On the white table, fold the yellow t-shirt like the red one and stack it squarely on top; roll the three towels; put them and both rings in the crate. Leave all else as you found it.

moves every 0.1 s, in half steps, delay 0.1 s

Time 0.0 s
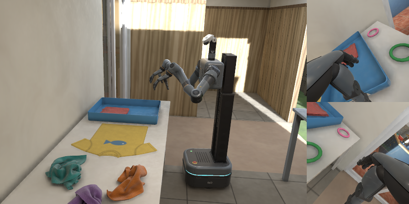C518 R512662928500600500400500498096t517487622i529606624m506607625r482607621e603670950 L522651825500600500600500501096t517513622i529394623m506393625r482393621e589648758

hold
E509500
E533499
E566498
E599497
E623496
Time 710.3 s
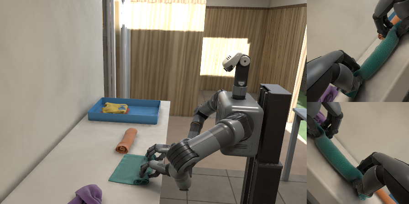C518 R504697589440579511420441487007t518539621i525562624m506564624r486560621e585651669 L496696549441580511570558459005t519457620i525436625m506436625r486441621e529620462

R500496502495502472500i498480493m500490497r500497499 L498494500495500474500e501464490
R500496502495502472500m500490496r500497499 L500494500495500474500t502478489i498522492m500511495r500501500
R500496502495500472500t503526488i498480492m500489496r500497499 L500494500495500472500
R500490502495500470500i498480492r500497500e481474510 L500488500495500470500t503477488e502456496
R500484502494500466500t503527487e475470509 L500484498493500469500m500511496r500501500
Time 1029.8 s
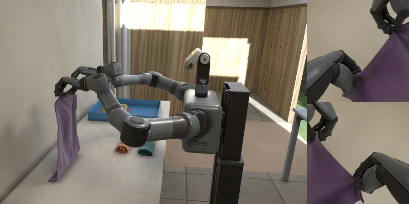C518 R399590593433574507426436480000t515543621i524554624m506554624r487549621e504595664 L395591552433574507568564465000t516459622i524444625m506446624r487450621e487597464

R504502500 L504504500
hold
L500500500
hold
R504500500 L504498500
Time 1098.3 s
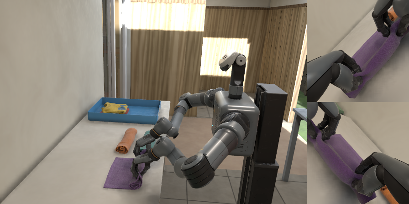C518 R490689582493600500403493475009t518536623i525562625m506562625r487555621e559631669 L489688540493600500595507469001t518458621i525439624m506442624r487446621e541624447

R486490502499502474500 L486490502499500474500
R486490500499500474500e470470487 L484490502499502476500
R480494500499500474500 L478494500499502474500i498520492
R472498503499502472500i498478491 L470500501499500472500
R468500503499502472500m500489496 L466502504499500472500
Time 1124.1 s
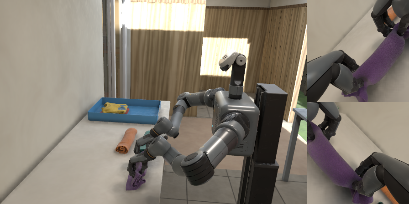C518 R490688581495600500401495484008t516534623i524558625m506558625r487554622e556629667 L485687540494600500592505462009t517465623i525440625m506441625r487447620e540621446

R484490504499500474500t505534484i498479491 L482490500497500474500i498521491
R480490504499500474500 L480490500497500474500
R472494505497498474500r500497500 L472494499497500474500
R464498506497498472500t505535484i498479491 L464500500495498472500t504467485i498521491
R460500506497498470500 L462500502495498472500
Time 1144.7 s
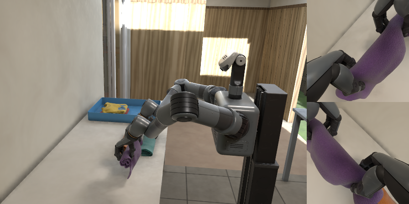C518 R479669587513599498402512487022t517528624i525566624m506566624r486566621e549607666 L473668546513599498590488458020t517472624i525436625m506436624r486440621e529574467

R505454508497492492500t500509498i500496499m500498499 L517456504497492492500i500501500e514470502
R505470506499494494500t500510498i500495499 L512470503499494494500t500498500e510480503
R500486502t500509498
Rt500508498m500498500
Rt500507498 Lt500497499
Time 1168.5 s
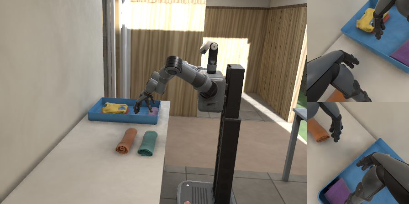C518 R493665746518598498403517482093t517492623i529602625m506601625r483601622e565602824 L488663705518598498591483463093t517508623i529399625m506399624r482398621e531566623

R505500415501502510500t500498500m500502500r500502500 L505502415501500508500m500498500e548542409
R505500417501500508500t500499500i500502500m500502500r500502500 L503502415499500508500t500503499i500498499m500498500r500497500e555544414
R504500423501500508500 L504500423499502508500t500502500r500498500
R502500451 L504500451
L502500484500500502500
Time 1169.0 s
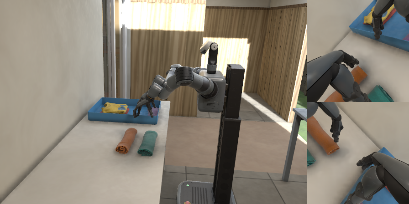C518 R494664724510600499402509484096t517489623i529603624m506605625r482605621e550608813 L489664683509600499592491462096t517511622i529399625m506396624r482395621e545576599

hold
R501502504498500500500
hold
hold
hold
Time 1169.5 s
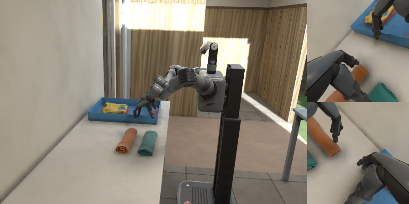C518 R494665722509600499402508484096t517489623i529604624m506605625r482605621e549609812 L489664681508600499592492462096t517511622i529399625m506395624r482395621e547577598

hold
R503506463500500502500 L503506463
R508512422e450514444 L508512422500500502500e566532447
R511514400501500504500e444516429 L511516400501500504500
R510512396e447514422 L513516397501500504500
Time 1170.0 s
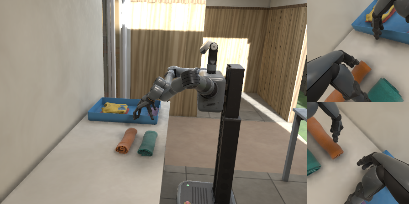C518 R495666715508600499402508484096t517489623i529604624m506605625r482605621e544610806 L490665674508600499592492462096t517511622i529399625m506395624r482395621e553580592

R511514402501500504500 L513514403
R508514410501500504500 L513514412500500502500
R508514410501500504500 L510514410501500504500
R510514410501500504500t500499500r500501500 L510516410501500504500
R512522426499500506500 L510524426501500504500m500499500
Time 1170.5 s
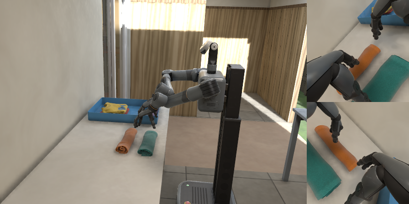C518 R497670688505600500401505484096t517489623i529604624m506605625r482605621e532615783 L492669647504600500592496462096t517511622i529399625m506395624r482395621e578587582

R511532446499500506500m500501500e491514449 L509530446499500504500e532498498
R509534460499500506500 L509532459499500504500e516492502
R507534463501500506500i500501500 L507534463501500504500t500501500r500499500
R509536459501500506500 L507534459501500506500
R511534458 L508536457501500506500
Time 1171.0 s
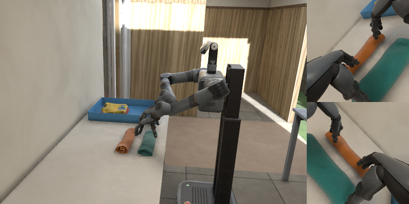C518 R500678673500600500401500484096t517488622i529605624m506606625r482606621e529619768 L495676632500600500592500461096t517512622i529399625m506394624r482394621e587588582

R507534475500502502500 L506534473e494494501
R501534494 L503534494e476494501
R500536502498500500500 L501534504e472500500
R498534502 L499534504e472504500
R500534500 L500534500
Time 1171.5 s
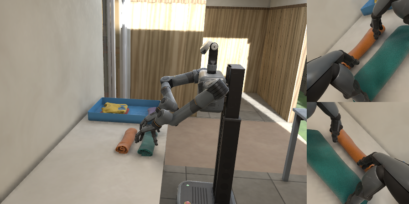C518 R501687667498600501401498485096t517488622i529606624m506606625r482606621e530624762 L496686626498600501592502461096t517512622i529399625m506394624r482394621e584588582

R502534498 L502534498t500499500r500501500
R500528500 L500526500
R500520502i500499500 L500520500
R500516502 L500516500
R500516502t500501500m500499499r500499500e499500496 L500516500m500501500
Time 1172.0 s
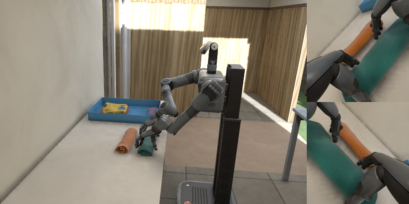C518 R501695667498600500401498484096t517488622i529605624m506606625r482606621e531628761 L496694626498600501592503461096t517512622i529399625m506394624r482395621e578589582

R500516500 L500516500
R500516500t500504501i500497501m500498500r500497500 L500516500t500497501i500499499m500503500r500503500
Rt500503501m500497500r500497500 L502510500t500495502i500499500m500501500r501507500
Lt500491503i500502501m500502501
R502500500500500502500 L502502500t500498501i500499500m500501501r500503500
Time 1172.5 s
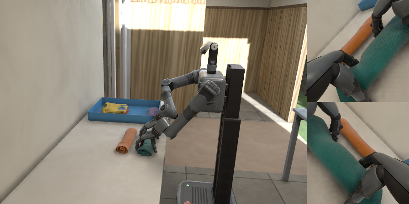C518 R501699667498600500401498485096t517491623i529602624m506603624r482603621e531629761 L496698626497600501592503461094t517509623i528400625m506396624r482398621e574590582

Lt500497500i500502500m500502500r500502500
R500500500 Lt500495501i500504501m500503500
hold
Lt500495501
Lr500501500
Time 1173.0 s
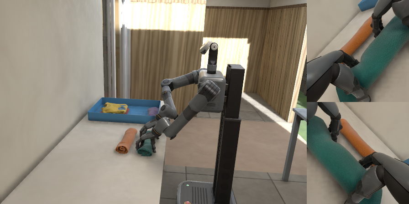C518 R501699667497600500401497485094t517492623i529601625m506602624r482602621e531629760 L496698626497600501592503461085t517502625i528402626m506399625r483402621e574590582

Lt500501500m500501500r500502500
Rt500502500i500498500m500499500r500496500 Lt500499500i500501500m500502500
Rt500504501i500497501m500498501r501493500 Li500502500
R502500500t500508502i500495501m500497501
Rt500508502i500495501m500497500 L502504498498500500500t500499500r500501500
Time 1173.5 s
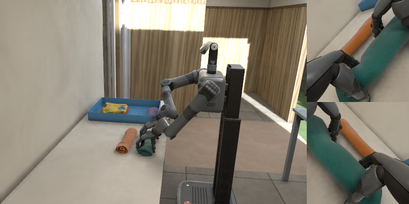C518 R501699667497600500401497485091t517493623i528600625m506601624r483598621e531629760 L496697626497600501592503461079t517498626i528405627m506401625r483404621e574590582

L504504497t500499500m500501500
Rm500498500 L504504497500500500500i500499499
R502500500500500502500t500502500i500499500r500499500 Li500499499
Rt500502500i500498500m500498500r500498500 L502504498500500500500t500499500i500499499r500501500
R502500500t500502500i500498500m500498500r500497500 Li500499499
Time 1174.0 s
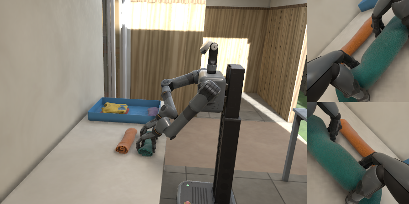C518 R501699667496600500401496484078t517502625i528595626m506597625r483595621e531629760 L496697626496600501592504461076t517497626i528407627m506402625r483405621e575590582

Rt500502500i500498500m500498500 L504504497500500502500i500499499
R502500500t500502500i500498500m500498500r500498500 Li500498499
R502500500500500502500
Ri500498500m500498500r500499500
R502500500500500502500t500501500r500499500 L504504499
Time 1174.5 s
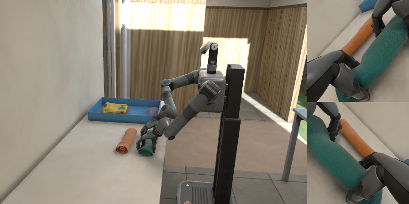C518 R502699667495600500401495485072t517505625i528592626m506595625r483592621e531629760 L496697626495600501592505461074t517496626i528408627m506402625r483406621e575590582

L504504499500502500500
R502502500500500502500t500502500i500499500m500499500r500498500 L504504497500502502500
L502504498500500502500
R502502500500500502500i500499500 L502504498500500502500i500498499
Ri500499500m500499500 Li500498499
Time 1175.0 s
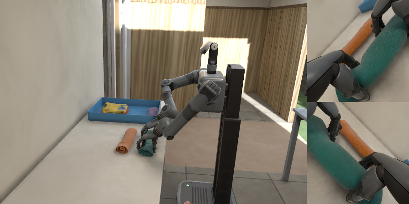C518 R502699667494600501401494485070t517506625i528591626m506593625r484590621e531630760 L497698626494600501592506461074t517496626i528408627m506402625r483406621e575590582

R502502500501500504500 L502502498500500502500i500498499
Ri500499500 L504502497i500498499
R502504500501500504500r500499500 L504504497500500502500i500498499
R502504500501500504500m500499500 L502504498501500504500i500498499
R502504500501500506500i500499500 L502504500501500504500i500497499
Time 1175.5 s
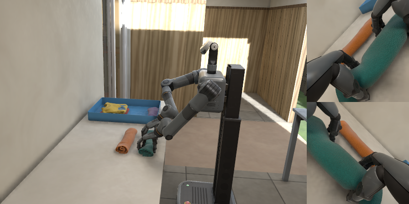C518 R502698667492600501402492484068t517506625i527590626m506592625r484590621e531630760 L497697626491600501592508461074t517496626i528409627m506402625r483406621e575590582

Rt500501500 L502504500501502504500
hold
hold
Ri500499500
Rm500499500r500499500
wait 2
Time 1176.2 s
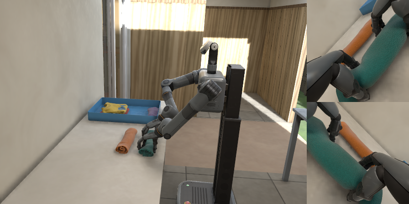C518 R503698667490599501402490484066t516507625i527589626m506591625r484589621e531630760 L497697626489599501591510461073t518495626i527409628m506402625r483406621e576590582

R498502500500500498500t501504500i500498500m500499500 L500502500502500498500t499498501i500498499m500501500
R498500500499500496500i500497500 L498498500501500496500i500498499
R496498501499500494500m500499500r500499500 L496494503499500494500t500498500i500498499
R498496500499500494500t500503499i500497500m500498500 L498494502499500494500i500498499m500501500
Rt500503499m500497500r500498500 L500498500i501497499
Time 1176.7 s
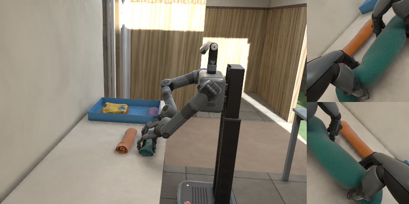C518 R502698667493600501401494484061t517511625i527587626m506590625r484588621e531630760 L497697626493600502592507460070t517493626i527411628m506403625r483406621e576590582

R500498500t500503499i500497500m500497500r500497500
Rt500505499i500495499m500495499r500495500 Li501497498
Rt500506499i500493499m500494499r501493500
Rt500507499i499492499m500493500r501493500
Rt500508499i499492499m500492500r501492500 Lt500499500m500501500r500501500
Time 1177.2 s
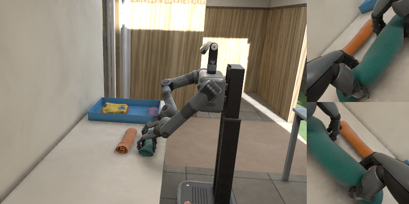C518 R502698667494600501401494484048t517517624i527580625m506583624r484581621e531629760 L497697626494600502592506461070t517493626i528409626m506404625r483406621e576589582

Rt500508499i499493500m500493500r501493500 Li500501500m500502500r500502500
Rt500508499i499494500m500493500r501493500 Lt500498500
Rt500507499i500494500m500494500r501494500 Lt500498499
Rt500506499i500494499m500494500r501494500 Lm500501500r500501500
Rt500506499i500494499m500494500r500495500 Li500502500m500501500r500502500
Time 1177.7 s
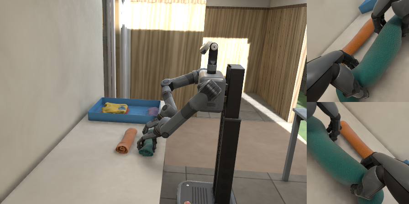C518 R502698667494600501401494484028t517527622i526570624m506573624r485571621e531629760 L497697626494600502592506461067t517490626i528409626m506405625r483407621e576589582

Rt500506499i500494499m500495499r500495500 Lt500498500i500503500m500503500r500503500
Rm500496499r500496500 Lt500497500i500504500m500503500r500503500
Rt500505499i500495499m500496499r500496500 Lt500497499m500503499r500503500
R500502502t500505499 L500502502t500497499i500503499m500503499r500503500
R500504502t500506499i500495499m500497500r500497500 L500504502t500497499i500504499m500504500r500503500
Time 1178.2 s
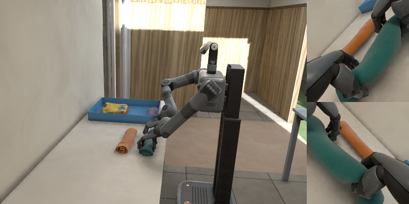C518 R502698667494600501401494484019t518531622i525566624m506567624r486565621e531629760 L497697626494600502592506461060t518488625i527413626m506409625r484411621e576589582

R500506500r500497500 L500504500t500494499i500506499m500506500r501506500
Rt500506499m500497500 L500502500498498498500t500493499i499507500m500507500r501507500
Ri500495500r500497500 Lt500492499i499508500m500507500r501508500
Lt500492499i499508500m500507500r501507500
Rt500507498i500494499m500497499r500497500 Lt500493499i499508499m500507500r501507500
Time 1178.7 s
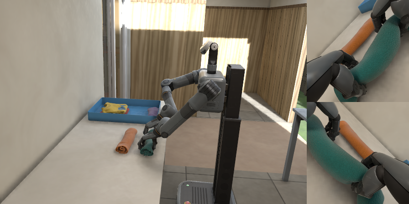C518 R502698667494600501401494484017t518532622i525565624m506565624r486563621e531630760 L497697626495600502592506461043t518479623i526421625m506418624r484420621e575590582

R502504502t500506499r500497499 L500500500t500493499i499507499m500507500r501507500
Rt500504499i500496499m500497500r500497499 Lt500493499i499507499m500506499r501506500
Rt500503500m500498500 Lt500494499i500506499m500505499r500505500
Rt499502500i500497500r500497500 Lt500494499i500506499m500505499r500505500
Rt499501500 Lt500494499i500506499
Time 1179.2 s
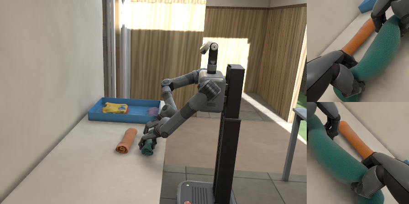C518 R502698667494600501401494484017t518531623i525564624m506564624r486562621e531630760 L497697626494600502592506461028t518472622i526428624m506427624r485429621e575590582

Ri500498500 Lt500494499i500506499m500503500r500503500
Rt499501500r500497499 Lt500494499m500503500r500503500
Lt500494499i500506499m500503500
Rt499501500m500499500 Lt500493499m500503500r500503500
Rr500498500 Li499506499
Li499506499m500503499r500503500
Lt500493498i499507499m500504499
hold
Rt500501500 Lr500502500
Lt500492498
L500502500498500500500
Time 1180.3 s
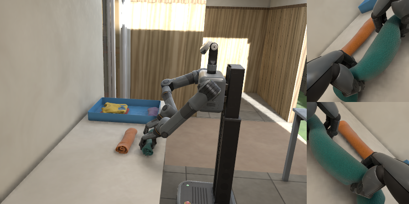C518 R502698667494600501401494484020t517528624i525565625m506564625r486559621e531630760 L497697626494600502592506461022t517470623i525432624m506432624r486435622e575590582

R502500500501502504500r500499500 L500500500499500504500r500502499
R504496499501502510500i500499500r500502500 L502494500499500510500i499507499
R504494499502502514500t499502500m500501500r500504500 L502492500502502514500
R504492499502502516500t499503500i500498500m500499500 L502492500502502516500
R504492501502504516500 L500492500502502516500m500503499r500502500
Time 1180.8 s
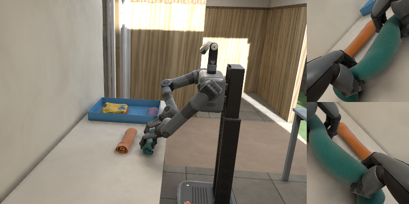C518 R503697667486599502402487485021t517527624i525565625m506565625r486562621e531630759 L497696626487599502591513460021t517470623i525433625m506432624r486436621e577589582

R504492501502504514500t500504499i500497499 L500490500502502516500
R504494499501502510500 L500492500501502510500
R502496500t500504499
Rm500498499
Ri500497499
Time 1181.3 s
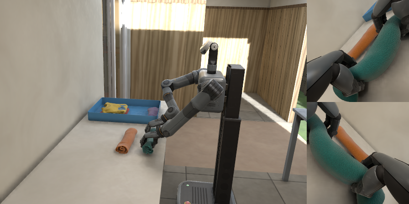C518 R503695667478597503403478487018t517529624i525564625m506564625r486563621e531630757 L497695626478598503589521459021t517470622i525433625m506432624r486436621e578589582

Rt500504499
hold
hold
R500500502
hold
hold
Rm500498500
hold
Rt499504499
hold
Ri500497499
hold
Rt500504500
hold
Ri500497500
Rm500499499
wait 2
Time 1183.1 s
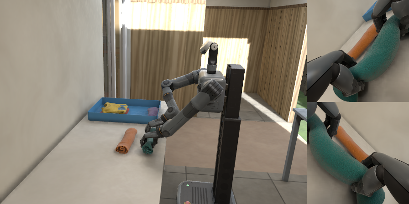C518 R503696667478597503403478487016t516531624i525563625m506563625r486563621e531630757 L497695626478598503589521459021t517470622i525433625m506432624r486436621e578589582

Rt500504499
R500500502
hold
Rt501504498
hold
Rt501503498i500497498
Rt500503499
Ri500497499m500498500
Rt500502500i500498500m500499500r500497500
Rt500505499i500497500r500495500
Rt501510498i500494499m500497499 Le508506497
Rr500497499
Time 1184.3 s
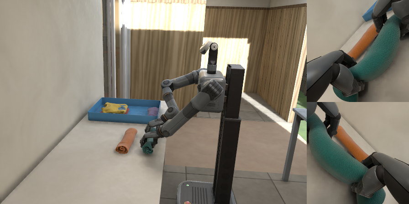C518 R503696667478597503403478487016t517531623i525563625m506563625r486560622e531630757 L497695626478598503589521459021t517470622i525433625m506432624r486436621e578589582

Rt500507498r500498499 L500498502
Rt500505499i500496499r500498500
Rt500503499i500497499r500498500
Rt500502500m500499500
Rt500502500i500498500
Rt500502500
hold
Rr500499500
R500496500 L500496500
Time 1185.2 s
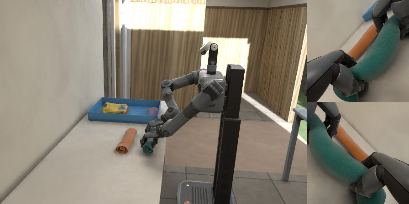C518 R503696667478597503403478487016t517530624i525563625m506563625r487557621e531631757 L497695626478598503589521459021t517470622i525433625m506432624r486436621e579589582

R500484500e500486500 L500484500e502486500
R500470502r500499500e500468500 L502468500e500468500
R502456502e500456500 L502456500e500456500
R502448502t500502499e500454500 L502448500e506454499
R500446500e498452500 L500446500e508454501
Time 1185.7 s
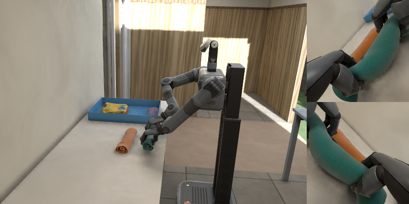C518 R503690667478597503403478487016t517530624i525563625m506563625r487556621e531625758 L497688626478598503589521459021t517470622i525433625m506432624r486436621e580584582

R500454500e500456500 L500452500e504456499
R500454500e500456500 L500456500e502456500
R500454500e500456500 L498456500e500456500
R500458502t500503500e500458500 L500458500e498458500
R500460502e500458500 L502460500m500503499e498458500
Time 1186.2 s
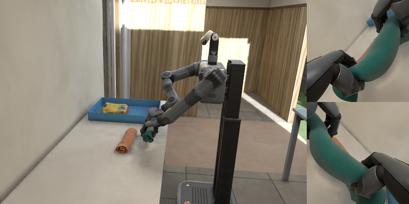C518 R503676667478597503403478487017t517529624i525563625m506562625r487556621e531612758 L497675626478598503589521459021t517470622i525433625m506432624r486436621e581571582

R500462502e500460500 L500460500e496458501
R500470500e502462498 L500470500e488462500
R500486500 L500486500t501492498e490478499
L498496500500500502500
hold
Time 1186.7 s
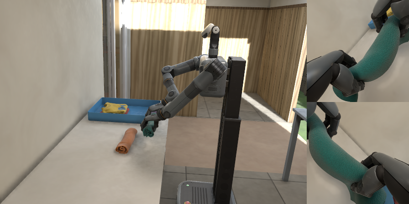C518 R503668667478597503403478487017t517529624i525563625m506562625r487556621e531603757 L497667626478598503589521459021t517470622i525433625m506433624r486436621e579561582

L500498500
hold
hold
hold
R498500500 L500500500
